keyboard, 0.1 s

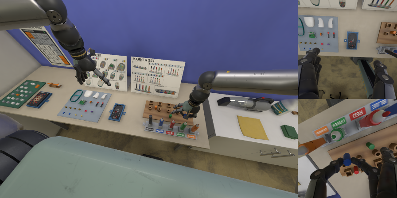R 242 594 296, 0 100 0, -88 0 47, 14, tips 0 -17 144, 23 84 142, 0 15 146, -23 85 142. L -287 377 389, 0 100 0, 98 0 -21, 126, tips 0 76 145, 23 -74 147, 0 -74 147, -23 -74 147. Base. Camera 706, 0 81 58, 100 0 0

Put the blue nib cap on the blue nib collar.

R> a18 r11 s3 q3 x14
